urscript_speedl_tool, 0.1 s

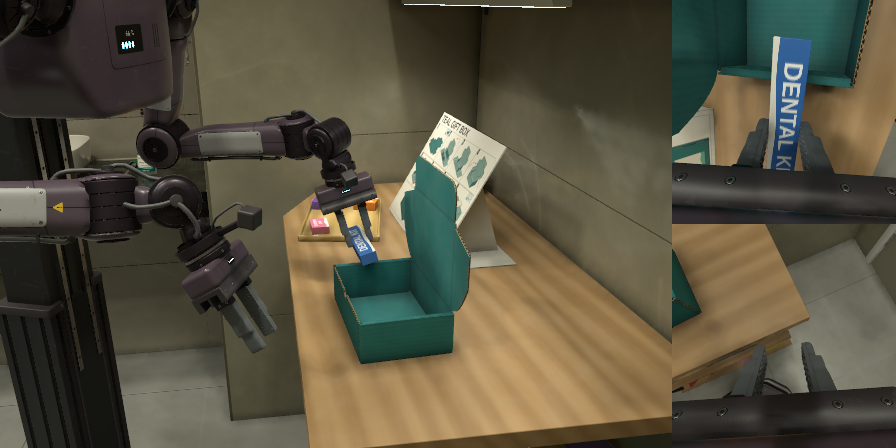R -112 418 725, 50 86 -13, -22 -1 -97, 36. L 33 449 1151, 26 97 -1, -96 25 -15, 31. Base. Camera 556, -1 34 94, 100 3 0

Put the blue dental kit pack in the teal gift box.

speedl(in_tool([0.000, 0.000, 0.000, 0.00, 0.00, 0.00]), a=5) # right
rq_move(171) # right
speedl(in_tool([0.234, 0.012, -0.026, -0.38, -0.04, -0.05]), a=5) # left
rq_move(191) # left
set_base([0.000, 0.000, 0.00])
